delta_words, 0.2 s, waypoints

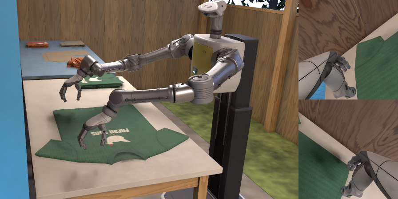R -418 666 1925, 0 100 1, -94 0 -35, 59, tips 12 13 134, 25 89 136, 6 89 135, -11 89 131. L -205 662 1347, 0 100 0, 94 0 34, 59, tips 12 -13 134, 25 -88 136, 6 -89 135, -11 -89 131. Base. Camera 749, 2 32 95, 100 -5 0

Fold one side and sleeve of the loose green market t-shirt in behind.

R down 1 away 1 tipnear 1 close 1t500501500i500500500m500499500r500500500 L down 4 near 2 tipaway 0 open 1t500500500i500500500m500501500r500500500 B500500500
